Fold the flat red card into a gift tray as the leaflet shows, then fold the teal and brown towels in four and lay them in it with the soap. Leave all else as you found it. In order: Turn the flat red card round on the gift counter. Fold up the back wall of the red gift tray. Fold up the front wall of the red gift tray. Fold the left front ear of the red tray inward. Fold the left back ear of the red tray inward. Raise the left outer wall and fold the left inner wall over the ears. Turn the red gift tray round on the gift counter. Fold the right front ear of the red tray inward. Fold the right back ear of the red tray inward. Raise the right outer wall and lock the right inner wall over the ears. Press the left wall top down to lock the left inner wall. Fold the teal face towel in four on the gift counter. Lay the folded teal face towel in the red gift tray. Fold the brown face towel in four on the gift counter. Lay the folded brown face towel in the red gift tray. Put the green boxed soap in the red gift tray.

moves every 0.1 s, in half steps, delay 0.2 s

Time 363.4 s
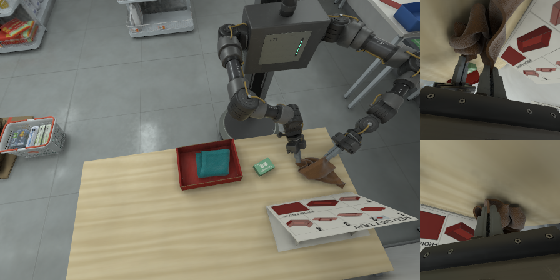C563 R610742341532576444562528573003e530662372 L633722336432554451512442420003e718657414

R501482502500488503500e490480497 L512492509505502504500
R500480503500486503500e487478500 L516490511506502505500
R499478506500484503500 L517488512509502506500
R501474504500482503500 L518484514509502506500
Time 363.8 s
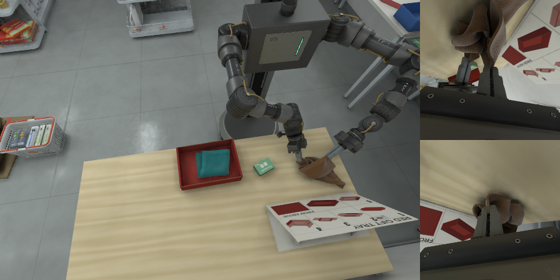C563 R610739341535576446556529578003e529659372 L635720338430555453512445417003e719656415

R501470504502478503500 L519484515511502504500
R500466507502476503500 L522480519512502506500
R499462508502476503500 L523478520510504507500
R500462510502478503500 L523476520510504507500
